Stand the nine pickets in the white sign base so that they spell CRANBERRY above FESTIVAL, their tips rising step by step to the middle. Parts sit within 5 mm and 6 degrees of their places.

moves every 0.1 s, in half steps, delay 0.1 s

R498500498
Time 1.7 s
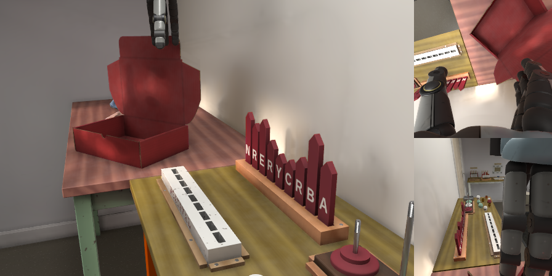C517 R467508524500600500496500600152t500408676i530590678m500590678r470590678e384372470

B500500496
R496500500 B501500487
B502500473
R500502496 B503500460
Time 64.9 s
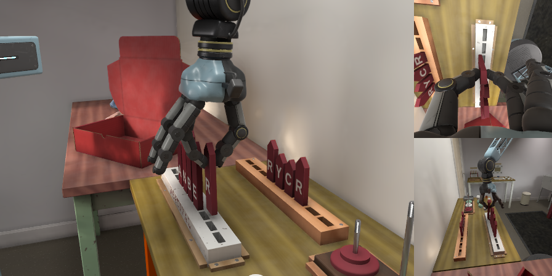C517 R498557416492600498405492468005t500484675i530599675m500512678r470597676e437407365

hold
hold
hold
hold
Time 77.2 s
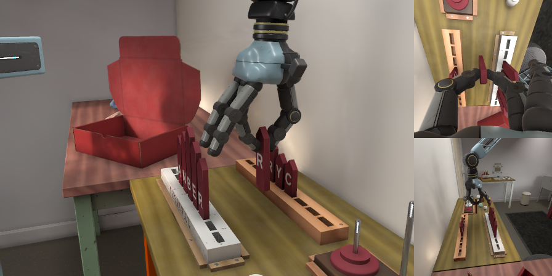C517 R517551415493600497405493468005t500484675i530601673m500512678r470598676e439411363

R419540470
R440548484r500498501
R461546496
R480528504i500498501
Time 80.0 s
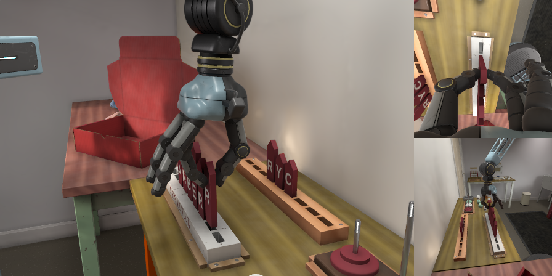C517 R498563407492600497405492468005t500484675i530596676m500512678r470595677e436410361

R496502500
R496502502
hold
R496504504
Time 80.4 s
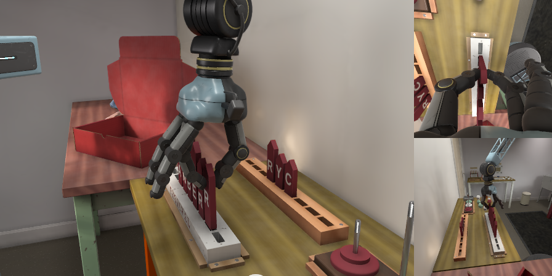C517 R498564406492600498405492468005t500484675i530596676m500512678r470595677e437410361

R498506500
R498510498
R498512498
R496500498
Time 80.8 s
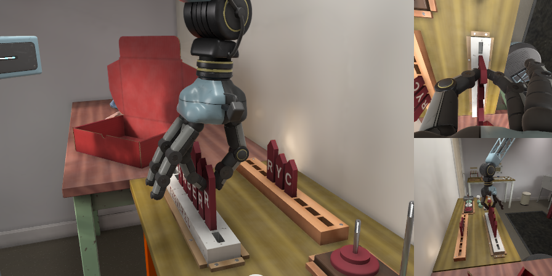C517 R498565407492600497405492468005t500484675i530596676m500512678r470595677e437410361

hold
hold
hold
hold
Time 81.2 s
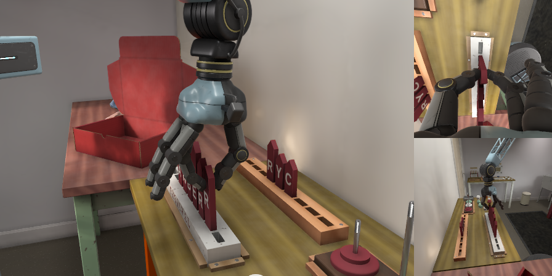C517 R498564407492600497405492468005t500484675i530596676m500512678r470595677e437410361

hold
hold
hold
R496502498
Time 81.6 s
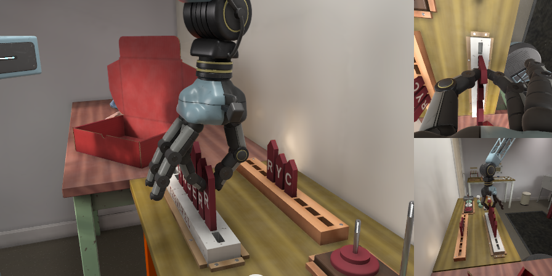C517 R498564407492600497405492468005t500484675i530596676m500512678r470595677e437410361

hold
hold
hold
hold
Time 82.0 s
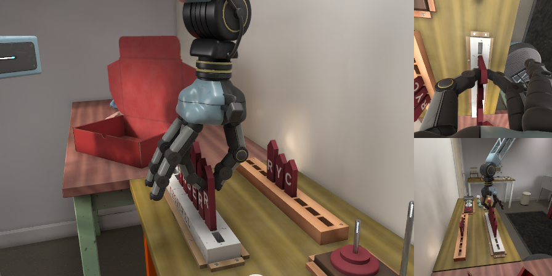C517 R498564406492600497405492468005t500484675i530596676m500512678r470595677e437410361

hold
hold
hold
R498504500
hold
R498502500
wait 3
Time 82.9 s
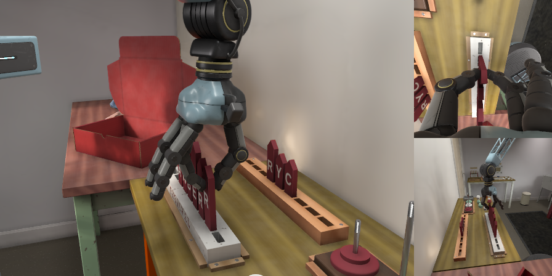C517 R498564406492600497405492468005t500484675i530595676m500512678r470595677e437410361

hold
hold
Rt500526487i500499500m500458473
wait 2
R496496502
R496494504
R496494504
R494500505
hold
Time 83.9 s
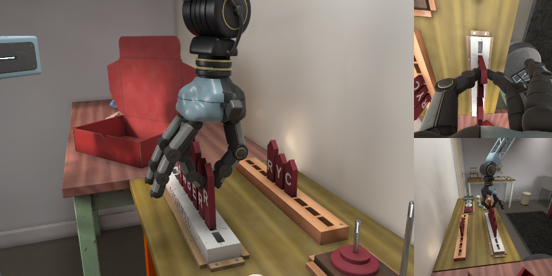C517 R497564407492600497405492468005t500484675i530595676m500512678r470595677e437409362

hold
R498500500
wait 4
R496500504
R497500508
hold
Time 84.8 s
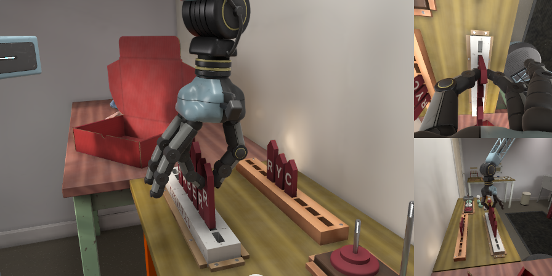C517 R497564408492600497405492468005t500484675i530595676m500512678r470595677e437409362

hold
hold
R498500498
R498498496
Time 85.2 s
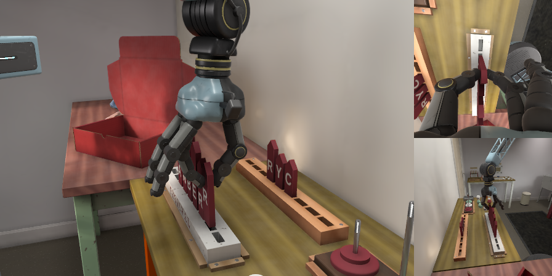C517 R497564408492600497405492468005t500484675i530595676m500512678r470595677e437409363

R499498494
R500500496
R498502498
hold
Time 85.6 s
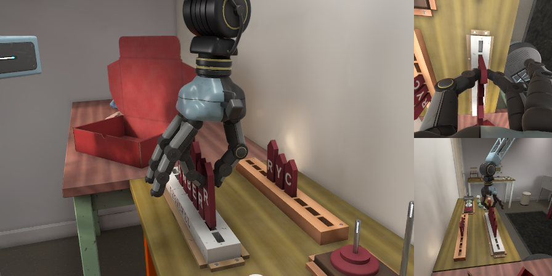C517 R498564408492600497405492468005t500484675i530595676m500512678r470595677e437409362

hold
hold
R498502498
R498504500
R496508500
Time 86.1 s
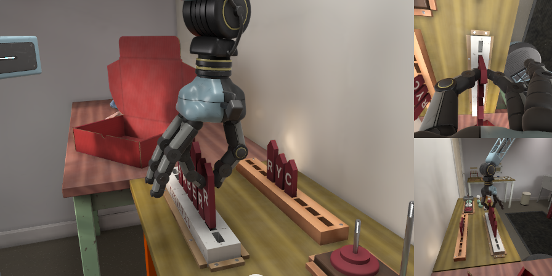C517 R498564407492600497405492468005t500484675i530595676m500512678r470595677e437410362

R496510500
R498512500
R500512500
R500512500
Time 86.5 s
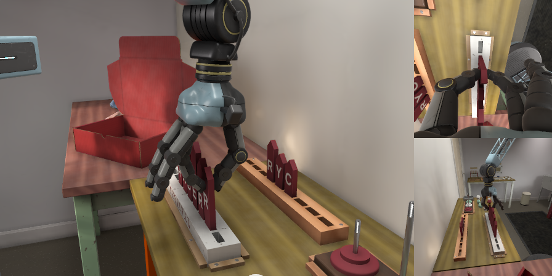C517 R498566407492600497405492468005t500484675i530595676m500512678r470595677e438411362

R500512500
R500510500
R500510500
R498510500
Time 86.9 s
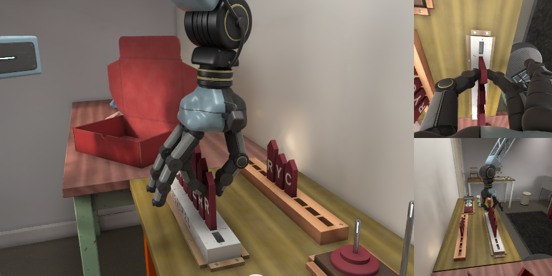C517 R498568407492600497405492468005t500484675i530595676m500512678r470595677e440412362

R498512498
R498512498
R498512500
R496510500
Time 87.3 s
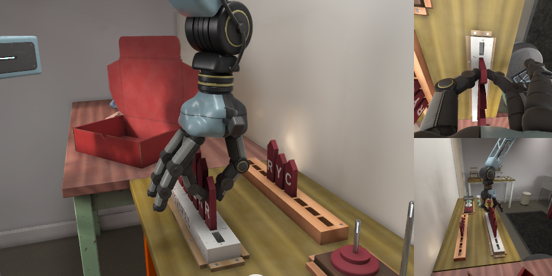C517 R498570408492600497405492468005t500484675i530595676m500512678r470595677e441414362

R496500498
hold
hold
hold
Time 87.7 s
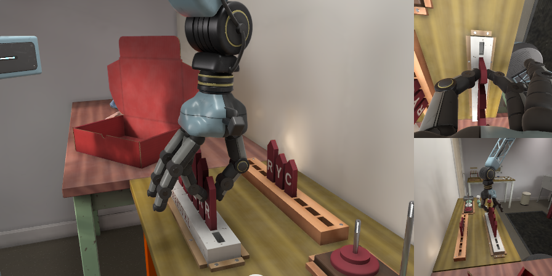C517 R498570407492600497405492468005t500484675i530595676m500512678r470595677e440414362

hold
hold
Rt500513495m500477489
R498498500t500501500m500499500
Rt500499500m500501500
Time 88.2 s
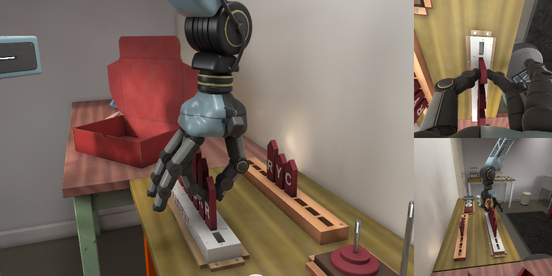C517 R498570407492600497405492468006t500483675i530595676m500513678r470595677e440413362

hold
Rt500499499
Rm500500499
Rt500495499i500502499m500504499r500502499
R496498500t500490500i500515492m500511499r500516491
R496490500t500488501i500517491m500512500r500517491
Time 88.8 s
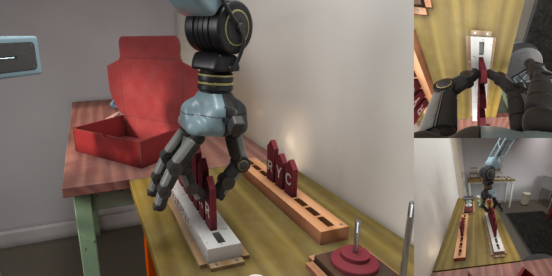C517 R498570407492600497405492468013t500480675i530596676m500516678r470595676e440413362

R496480500t500493501i500516490m500508500r500517490
R498464500t500498501i500515489r500515489
R500450500i500513490r500512491
R512438503i500510492r500510492
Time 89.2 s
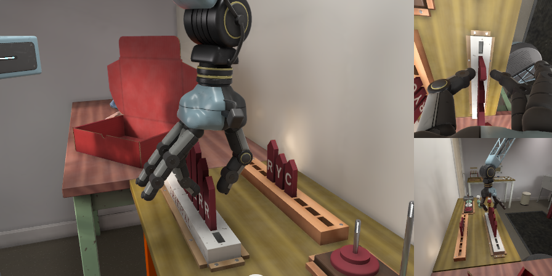C517 R498564407493600497405492468031t500472676i530616664m500526678r470616664e437409362

R525434506r500506495
R538440520i500502498
R546448538
R554458561r500501499
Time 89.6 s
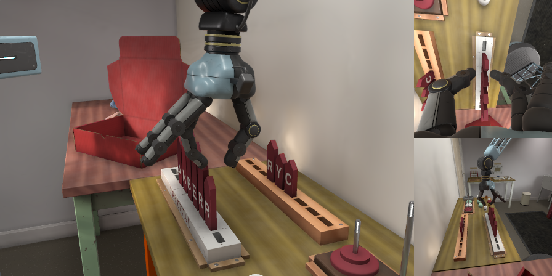C517 R504552410493600497405492468030t500472676i530624658m500526678r470623658e435405365

R558468577r500502498
R559480591
R560490599
R558502601
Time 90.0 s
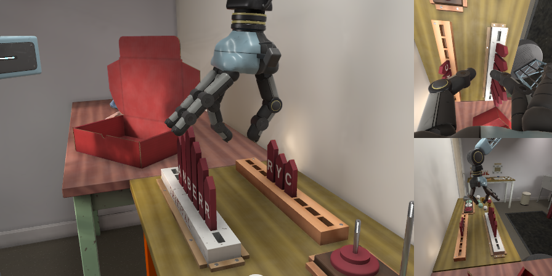C517 R516545426492600497405492468030t500472676i530624657m500526678r470623659e445408375

R556512601
R552524599e564566558
R548532596
R541542586
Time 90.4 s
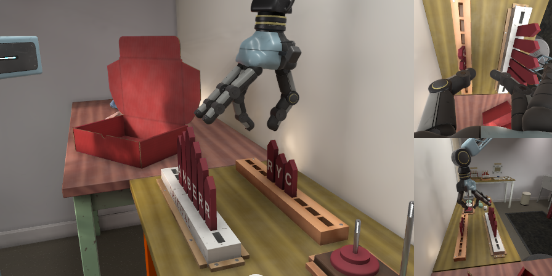C517 R528549447492600497406491468030t500472676i530624657m500526678r470623659e456419388

R533548573
R521556554
R513558531
R503558512r500503497
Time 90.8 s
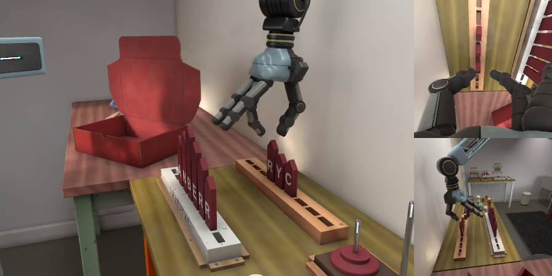C517 R534559463491600497406491468030t500472676i530624657m500526678r470623659e464429397

R499556508
R496546502
R496532500
R498514496
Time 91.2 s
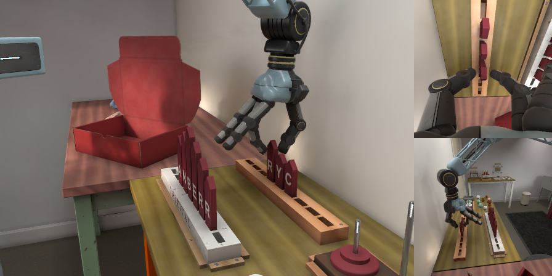C517 R535569465492600497405491469030t500472676i530624657m500526678r470622659e466434398

hold
hold
hold
R498500498t500504500m500498501r500502498
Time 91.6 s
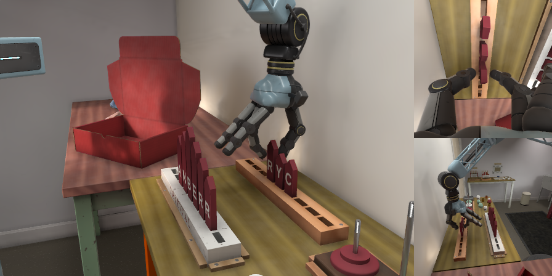C517 R535570464492600497405492468030t500472676i530624657m500526678r470622659e467435398

Rt500505500m500496501
Rt500505500m500496500
Rt500505500m500494500
Rt500505500m500494500
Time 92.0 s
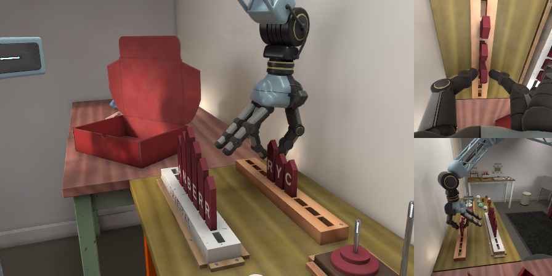C517 R535570464492600497405492468021t500477676i530624657m500522678r470621660e467435398

Rt500505500
Rt500505500m500494500
Rt500505500m500494500
Rt500505500m500494500
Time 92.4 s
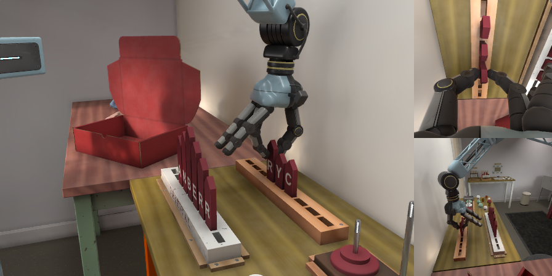C517 R535570464492600497405492468010t500482676i530624657m500516679r470621660e467435398

Rt500501499m500498499
Rt500511495i500497503m500483492r500501499
Rt500521490i500493506m500468482r500498502
Rt500528485m500458474r500494505
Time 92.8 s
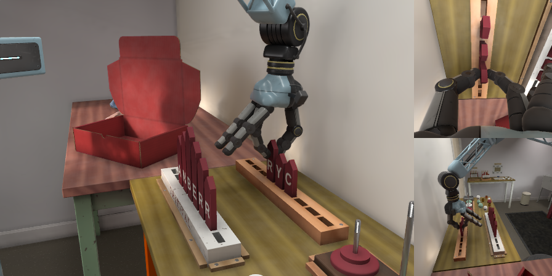C517 R535570464492600497405492468006t500484675i530622659m500514678r470620661e467435398

Ri500492506m500460475r500492506
R498494498i500492506m500459475r500491506
R498484498i500492506r500493505
R498466498i500492505r500492505
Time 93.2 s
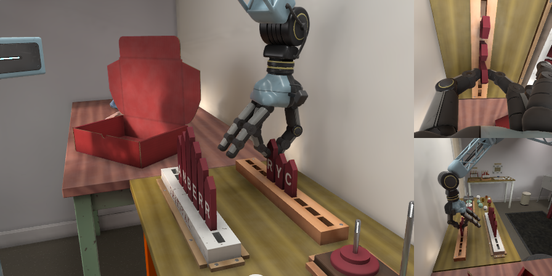C517 R535569464492600497405492468005t500485675i530613667m500513677r470611668e466434398

R498450498i500492505r500492505
R488438501i500492505
R468436503i500492505r500495503
R446438507i500493504r500496502e485462510
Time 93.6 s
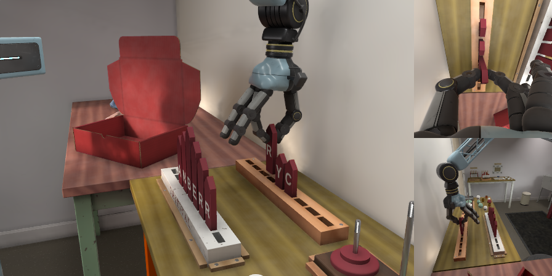C517 R532558465493600497405492468005t500485675i530603673m500513677r470603673e462425397

R427442511
R411452513
R401462514i500498501r500497501
R395478515
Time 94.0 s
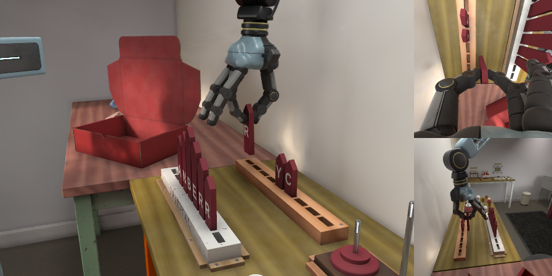C517 R516548468493600497405493468005t500485675i530599675m500513677r470599674e454411395

R393494511
R394514505i500499500r500496501
R400528502
R411542499
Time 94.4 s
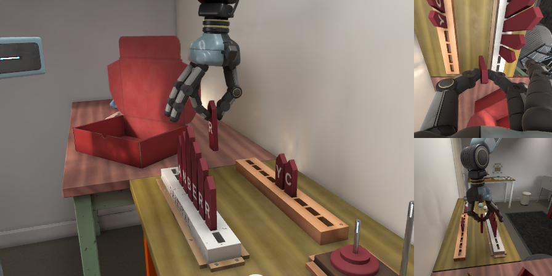C517 R495549470493600497405493468005t500485675i530597675m500513677r470595676e448402396

R423550496i500497501
R439552492
R457550490
R475538492
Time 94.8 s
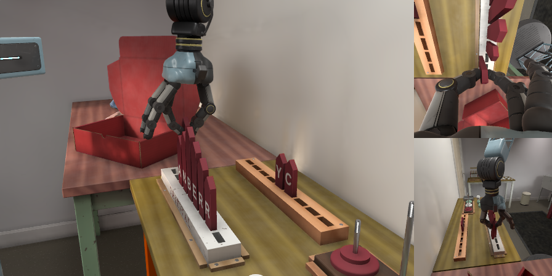C517 R483559469493600497405492469005t500485675i530595676m500513677r470594676e449403398

R489520495
hold
hold
hold
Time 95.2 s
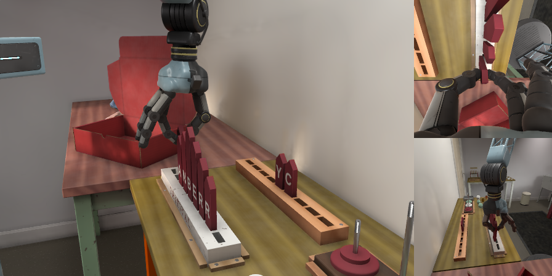C517 R481562468492600497405492468005t500485675i530595676m500513677r470594676e450404399

hold
hold
R498500496
hold
R500500496
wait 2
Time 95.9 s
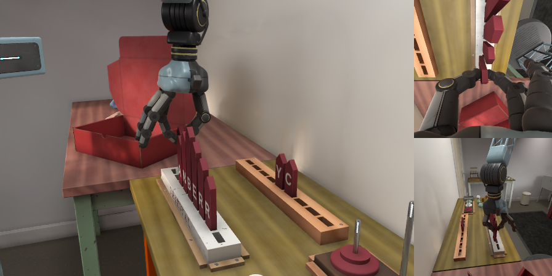C517 R481562468492600497405492468005t500485675i530595676m500513677r470594676e450404398

hold
R496502498
R492502497
R487504495
R487504495
R489506495e519520512
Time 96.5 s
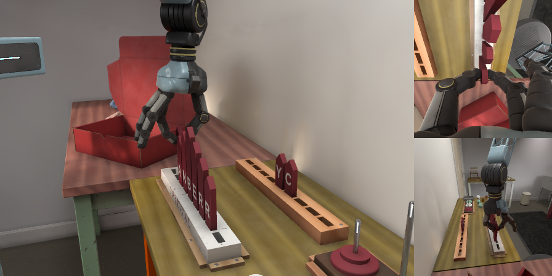C517 R480562468492600497405492468005t500485675i530595676m500513677r470594676e450403399

R489508495
R491510495
R494512497
R498512498
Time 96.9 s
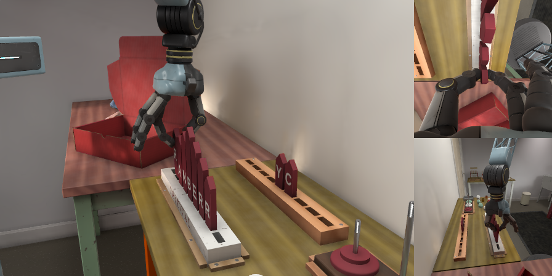C517 R478564467492600497405492468005t500485675i530595676m500513677r470594676e451404398

R498512498
R498512498
R498512498
R498512498
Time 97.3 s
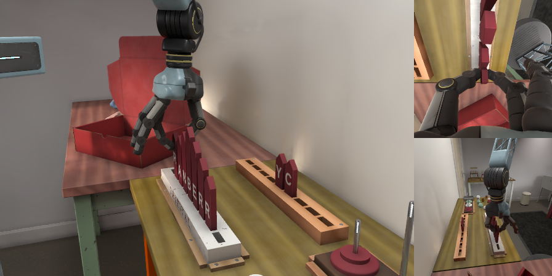C517 R478566467492600497405492468005t500485675i530595676m500513677r470594676e452406399

R500512498
R498512498
R498512498
R498512498
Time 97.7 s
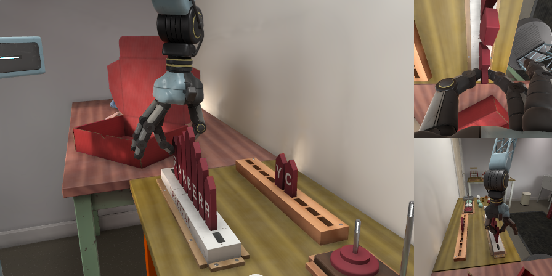C517 R478568467492600497405492468005t500485675i530595676m500513677r470594676e453407399

R500514498
R500514498
R498512498
R498500498
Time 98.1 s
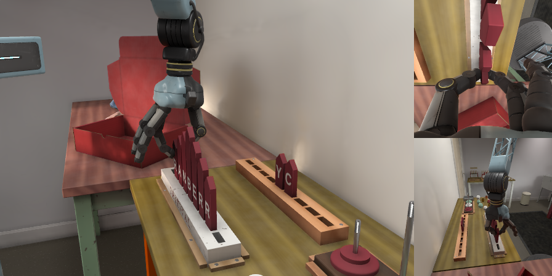C517 R478570467492600497405492468005t500486675i530595676m500514677r470594676e454408400

hold
hold
hold
hold
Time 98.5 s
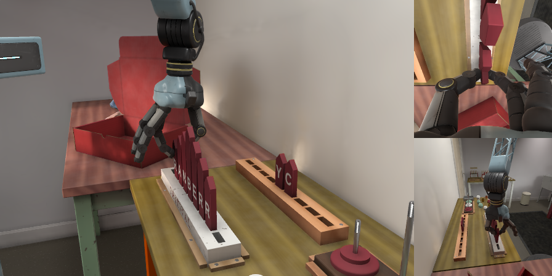C517 R478570467492600497405492468005t500486674i530595676m500514677r470594676e454408400

hold
Rt500513494m500477489
R498498498t500501500m500499500
Rt500499500m500501500
hold
Rt500500499m500500499
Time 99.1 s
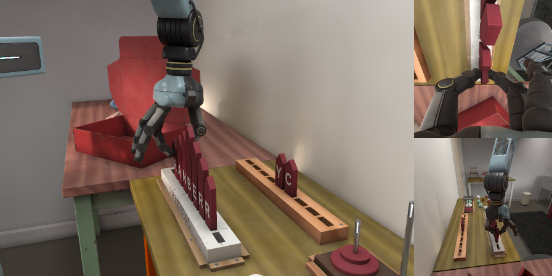C517 R478570467492600497405492468010t500483675i530595676m500516678r470594676e453408400

Rt500499499i500502499m500500499r500502499
Rt500495500i500504498m500504500r500504498
Rt500489501i500516492m500509500r500514493
R500492498t500488501i500517491m500510500r500522488
R500480498t500493501i500516490m500506500r500520488
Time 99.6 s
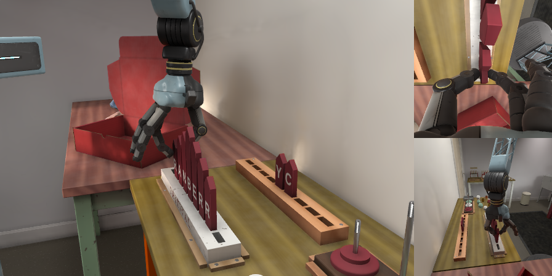C517 R478570467492600497405492468021t500478675i530604672m500521678r470602672e453408400

R498462496i500513490r500515490
R500448498i500512490r500510492
R512438503i500510492r500507494
R527436507
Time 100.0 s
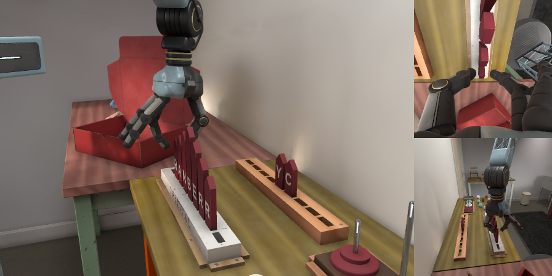C517 R479561467493600497405492468030t500472676i530620661m500526678r470622659e448402397

R549438503r500504497
R566446493
R582456480r500503497
R594466473
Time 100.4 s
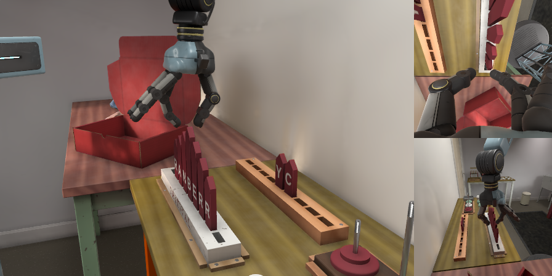C517 R489549468492600497406492468030t500473676i530624657m500526678r470624657e446400393

R603480464
R606492459
R608508455
R606520451
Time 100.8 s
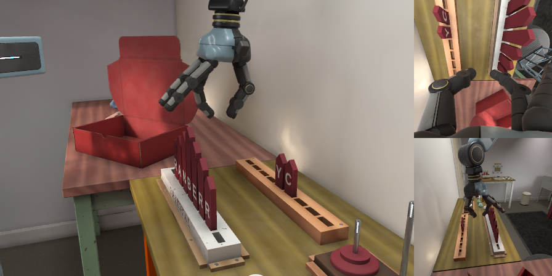C517 R510545461492600497406491468030t500473676i530624657m500525678r470625657e450408389

R600538450
R593550448
R584562451e556596515
R572568455
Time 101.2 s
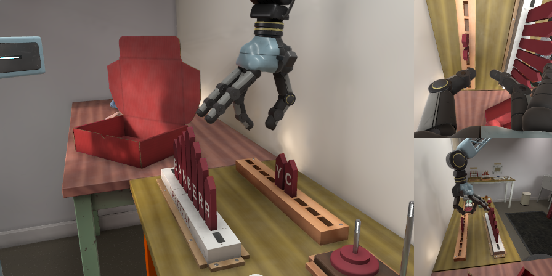C517 R531552451491600498406491468030t500473676i530624657m500525678r470625657e458423386

R556574460
R541574470
R521568484
R505560493
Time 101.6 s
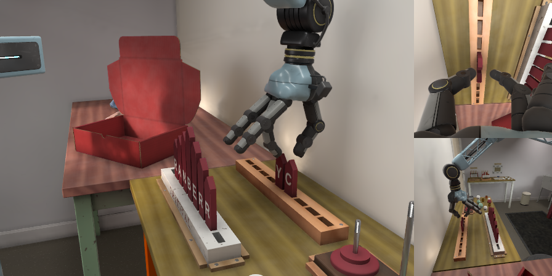C517 R542567444491600498406491468030t500473676i530624657m500525678r470625657e464436386

R498546498
R498534500
R498518500
hold
